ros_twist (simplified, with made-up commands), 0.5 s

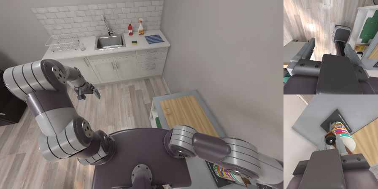R -181 -647 243, 0 0 -100, 38 92 0, 31. L 388 329 433, 0 0 -100, 0 -100 0, 94. Base. Camera 10 -7 1004, 55 -3 -83, -6 -100 0

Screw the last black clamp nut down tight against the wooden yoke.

right_twist: {linear: {x: 0.000, y: 0.000, z: 0.000}, angular: {x: 0.00, y: 0.00, z: -1.23}}
right_gripper: {position: 0.046}
left_twist: {linear: {x: 0.000, y: 0.000, z: 0.000}, angular: {x: 0.00, y: 0.00, z: 0.00}}
left_gripper: {position: 0.094}
cmd_vel: {linear: {x: 0.000, y: 0.000}, angular: {z: 0.000}}
